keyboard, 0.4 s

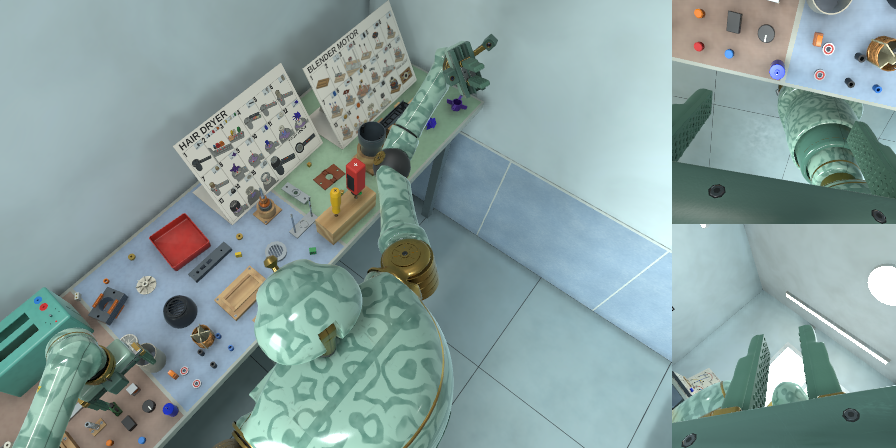R 269 677 739, 10 -55 -83, -42 -78 47, 25. L -471 977 202, 0 100 0, 65 0 76, 110. Base. Camera 2029, -3 86 50, 100 4 0

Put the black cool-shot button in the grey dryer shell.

R> a71 f7 w28 k15 e14 l30
